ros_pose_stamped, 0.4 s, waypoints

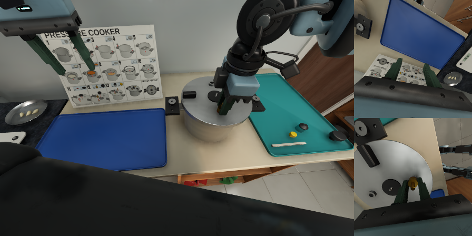R 430 -77 165, 0 0 -100, -99 -11 0, 25. L 397 298 271, 0 0 -100, -46 89 0, 56. Base. Camera 178 13 422, 59 11 -80, 18 -98 0
right_pose: {position: {x: 0.4302, y: -0.0767, z: 0.1651}, orientation: {x: -0.744, y: 0.668, z: -0.001, w: 0.001}}
right_gripper: {position: 0.0246}
left_pose: {position: {x: 0.3972, y: 0.2976, z: 0.2705}, orientation: {x: 0.235, y: -0.972, z: -0.002, w: 0.000}}
left_gripper: {position: 0.0556}
base: {forward: 0.0000, left: 0.0000, turn_left: 0.000}

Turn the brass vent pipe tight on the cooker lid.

right_pose: {position: {x: 0.4302, y: -0.0768, z: 0.1648}, orientation: {x: -0.780, y: 0.625, z: -0.001, w: 0.001}}
right_gripper: {position: 0.0371}
left_pose: {position: {x: 0.3975, y: 0.2972, z: 0.2708}, orientation: {x: 0.235, y: -0.972, z: -0.002, w: 0.000}}
